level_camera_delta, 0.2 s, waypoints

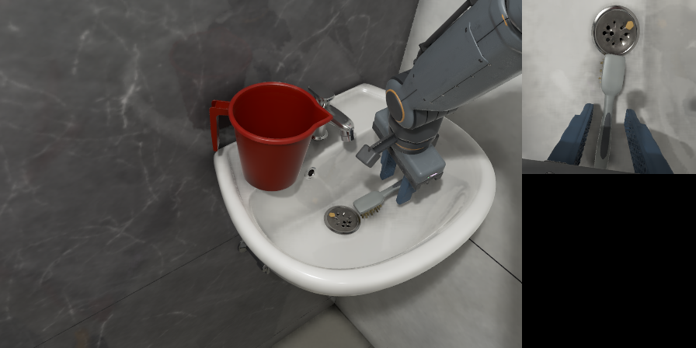R 268 679 624, 13 95 27, -42 -19 88, 44. Camera 1543, 3 73 69, 100 -4 0

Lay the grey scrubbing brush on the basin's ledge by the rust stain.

R500500500499501500460
